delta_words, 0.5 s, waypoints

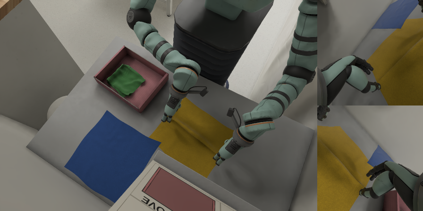R 31 748 251, 2 100 2, -60 3 -80, 37, tips 12 14 105, 19 64 108, 3 62 106. L 204 746 104, 2 100 2, 64 -3 77, 37, tips 12 -15 105, 19 -65 106, 4 -63 106. Base. Camera 1598, -3 93 36, 100 3 0

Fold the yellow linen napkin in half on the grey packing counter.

R right 2 down 38 near 1 tipnear 1 tipleft 1 open 8t500496500i500504499m500506500 L left 1 down 39 away 1 tipnear 1 tipleft 1 open 7t501504499i500497500m499496500 B500500500
